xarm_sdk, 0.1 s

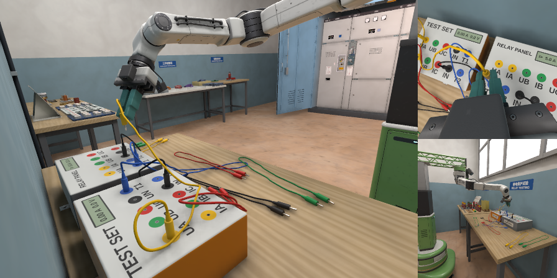R 870 -335 235, 51 36 -78, 57 -82 -1, 12. Base. Camera 999 238 335, -52 -80 -31, -83 56 -6
arm.set_servo_cartesian([869.7, -334.5, 234.9, -179.5, -38.5, 34.5])
arm.set_gripper_position(104)
base.move(0.0, 0.0, 0.0)

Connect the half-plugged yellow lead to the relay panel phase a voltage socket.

arm.set_servo_cartesian([912.5, -332.8, 195.0, -179.9, -42.0, 35.7])
arm.set_gripper_position(5)
base.move(-0.1, 0.1, 0.0)
